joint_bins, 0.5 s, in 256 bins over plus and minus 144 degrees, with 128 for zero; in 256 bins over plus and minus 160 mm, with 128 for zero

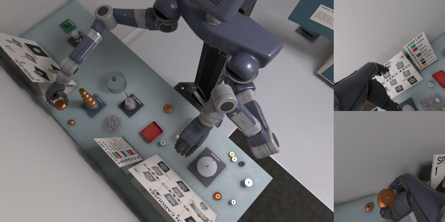R joints 50 81 -88 61 61 -47 68, 703 -364 138, 27 33 -91, 77 -64 0, 34, tips 15 12 124, 15 78 126, 6 45 63, -10 43 56, -22 42 51. L joints 55 98 -36 104 82 -115 43, 427 247 411, 0 0 -100, -100 0 0, 96, tips 15 12 123, 21 -106 124, 4 -106 125, -13 -107 122, -28 -104 102. Torso joints 598. Base. Camera 633 339 1300, -23 -24 -94, -71 71 0

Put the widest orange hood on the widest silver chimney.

127 134 130 137 127 119 137 52 129 128 128 128 128 128 128 128 128 128 129 128 128 128 128 128 128 128 128 128 128 128 255 128 128 128 128 128 128 128 128 128 128 128 128 128 128 128 128 128 128 128
